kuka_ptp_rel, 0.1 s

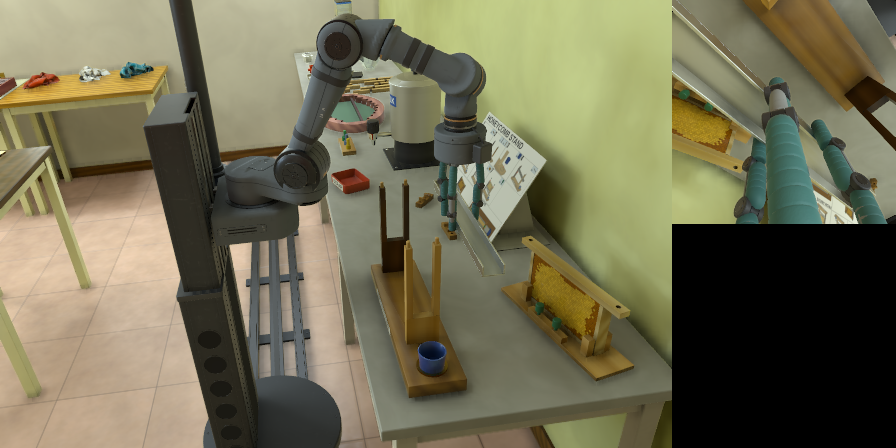R joints 40 -19 16 100 -21 75 49, 496 -229 283, 1 -1 -100, -100 3 -1, 61. Torso joints 783. Base. Camera 169 -1244 865, 6 87 -49, 99 -10 -7

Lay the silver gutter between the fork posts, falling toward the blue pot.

PTP_REL {A1 0.23, A2 -0.37, A3 -3.65, A4 1.39, A5 -1.06, A6 3.10, A7 -1.21}
GRIP(51.3)
